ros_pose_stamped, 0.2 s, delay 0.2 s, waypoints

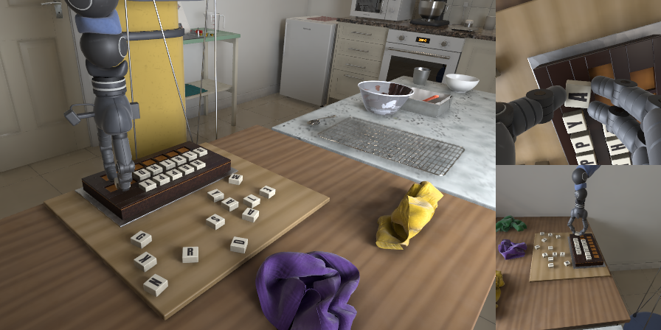R 644 -410 87, 2 0 -100, -99 14 -2, 24, tips 0 -24 176, 15 23 178, -15 22 178. Base. Camera 1334 -627 475, -69 56 -46, 61 79 4
pose: {position: {x: 0.6435, y: -0.4099, z: 0.0868}, orientation: {x: -0.655, y: 0.755, z: -0.007, w: 0.005}}
gripper: {position: 0.0243}
thumb: {thumb_x: 0.0000, thumb_y: -0.0245, thumb_z: 0.1763}
index: {index_x: 0.0152, index_y: 0.0228, index_z: 0.1777}
middle: {middle_x: -0.0152, middle_y: 0.0219, middle_z: 0.1780}
base: {forward: 0.0000, left: 0.0000, turn_left: 0.000}

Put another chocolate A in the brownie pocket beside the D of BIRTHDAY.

pose: {position: {x: 0.6054, y: -0.3849, z: 0.0835}, orientation: {x: -0.780, y: 0.626, z: -0.003, w: 0.002}}
gripper: {position: 0.0105}
thumb: {thumb_x: 0.0000, thumb_y: -0.0203, thumb_z: 0.1749}
index: {index_x: 0.0152, index_y: 0.0198, index_z: 0.1770}
middle: {middle_x: -0.0152, middle_y: 0.0194, middle_z: 0.1772}
base: {forward: 0.0001, left: 0.0000, turn_left: 0.000}
